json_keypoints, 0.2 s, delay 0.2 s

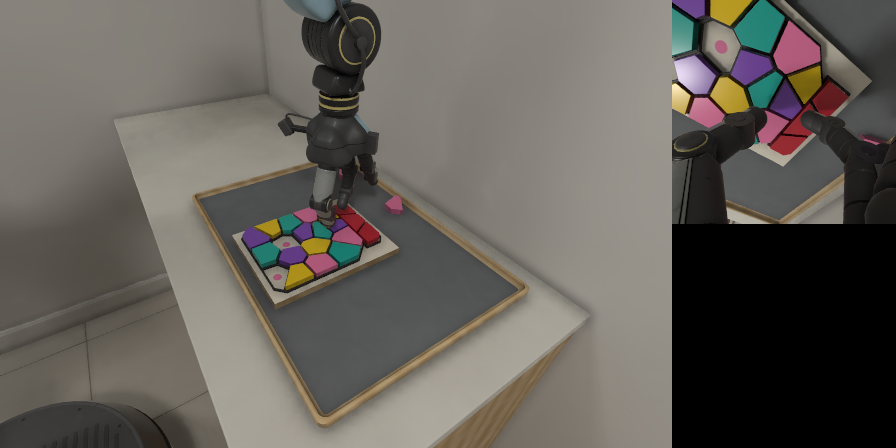R 749 11 78, 0 0 -100, 78 63 0, 35, tips 0 -30 176, 30 123 158, 0 28 178, -30 114 166. Camera 508 -448 444, 37 70 -62, 89 -45 2
{"arm": {"points": [749.5, 11.2, 197.7, 727.9, -6.3, 77.7, 770.7, 28.4, 77.6], "thumb": [0.0, -30.3, 175.8], "index": [30.3, 123.3, 158.3], "middle": [0.0, 28.1, 178.3], "ring": [-30.3, 114.5, 165.5]}}

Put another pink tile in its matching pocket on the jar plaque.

{"arm": {"points": [809.4, 23.6, 198.3, 807.0, -3.7, 78.2, 812.8, 51.8, 78.4], "thumb": [0.0, -30.7, 175.8], "index": [30.3, 123.9, 157.9], "middle": [0.0, 28.4, 178.2], "ring": [-30.3, 119.8, 160.9]}}
